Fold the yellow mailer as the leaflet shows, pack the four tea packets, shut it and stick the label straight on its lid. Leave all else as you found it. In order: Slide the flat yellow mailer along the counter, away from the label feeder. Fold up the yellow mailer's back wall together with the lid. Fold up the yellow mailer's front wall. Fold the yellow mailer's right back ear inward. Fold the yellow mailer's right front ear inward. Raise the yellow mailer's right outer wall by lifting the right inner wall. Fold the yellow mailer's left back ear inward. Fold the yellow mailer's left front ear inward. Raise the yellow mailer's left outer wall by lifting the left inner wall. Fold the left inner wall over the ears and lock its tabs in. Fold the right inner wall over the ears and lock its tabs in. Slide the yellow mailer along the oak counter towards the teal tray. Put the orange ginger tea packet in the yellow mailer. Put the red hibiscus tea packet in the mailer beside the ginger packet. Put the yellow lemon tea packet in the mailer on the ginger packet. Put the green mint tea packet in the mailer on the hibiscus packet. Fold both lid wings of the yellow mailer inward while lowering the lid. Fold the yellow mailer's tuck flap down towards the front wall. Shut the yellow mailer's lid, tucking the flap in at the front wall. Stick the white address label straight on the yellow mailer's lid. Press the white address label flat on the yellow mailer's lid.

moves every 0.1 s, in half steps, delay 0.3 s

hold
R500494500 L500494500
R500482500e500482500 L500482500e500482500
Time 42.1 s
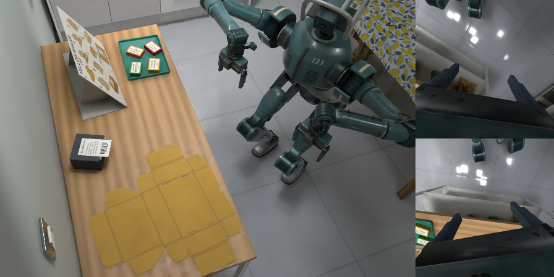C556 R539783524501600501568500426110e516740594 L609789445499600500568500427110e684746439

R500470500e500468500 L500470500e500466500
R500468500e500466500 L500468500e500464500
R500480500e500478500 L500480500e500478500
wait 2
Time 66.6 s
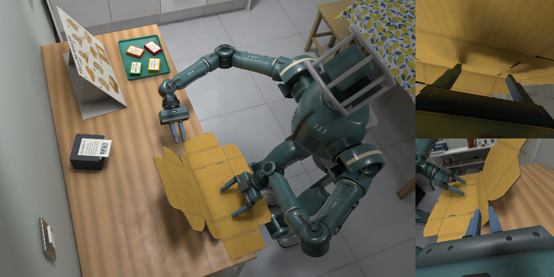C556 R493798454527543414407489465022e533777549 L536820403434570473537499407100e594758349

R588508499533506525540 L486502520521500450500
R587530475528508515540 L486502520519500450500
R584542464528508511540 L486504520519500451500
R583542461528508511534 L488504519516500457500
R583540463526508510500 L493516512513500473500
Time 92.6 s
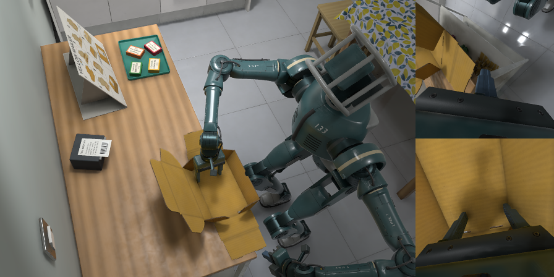C556 R521824430506599487408501461080e525756510 L571829357460575553546566441000e663765335

hold
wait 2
L498498499
L498482499
L496462499
L490446503
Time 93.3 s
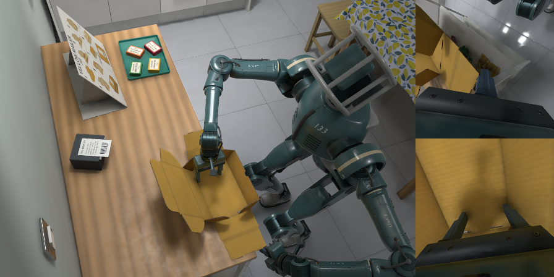C556 R521824430506599487408501461080e525756510 L568832363460575553546566440000e661766334

L485436507
L475432514
L466432521
L456438526501500496500e455496489
L444448528501500492500e435494486
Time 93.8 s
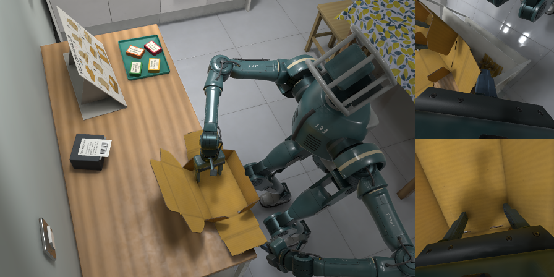C556 R521824430506599487408501461080e525756510 L568822363460575553546566440000e663764335

Re500512500 L436458527501500487500e419492488
L435464529499500485500
L444468541493504491500
L454470553486510497500
L464478561483512500500
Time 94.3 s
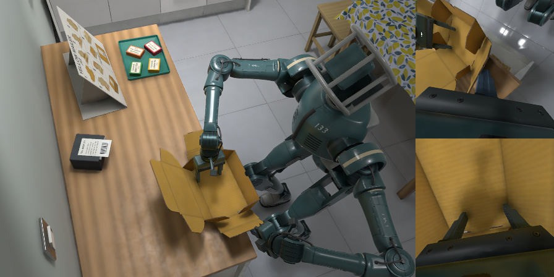C556 R521824430506599487408501461080e525755510 L557805370463577553548564441000e649763332

L468486561484512502500
L473494554486512503500
L477498543489510502500
L487500523
L494502504499502502530
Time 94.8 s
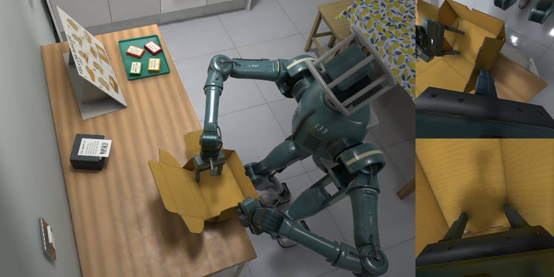C556 R521824430506599487408501461080e525755510 L544796385471584546546554430000e629760333

L500506483499504504500
L505510464498508506500
L508514439495512509500e540502492
L512520423492516510540
L512528419490512509540
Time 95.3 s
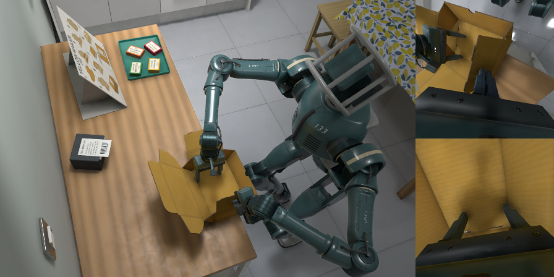C556 R521824430506599487408501461080e525755510 L541795390472586542542551424003e624759334

L510538418490508509500
L507544419489504506500
L507544426488500504500
R500536500499500502500 L503538441489496500500
R500532500 L499530459492496499500
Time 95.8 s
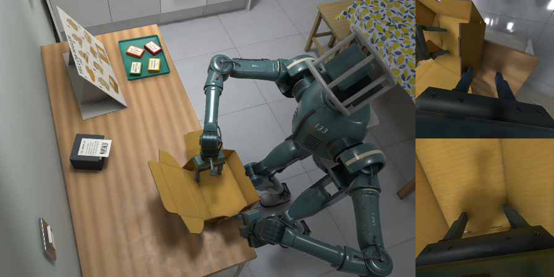C556 R521824430506599487408501461080e525755510 L545800372469587539529548417048e635761332

R502514501 L495520479
R503490499
R504458500
R503424499
R502406501499500502500
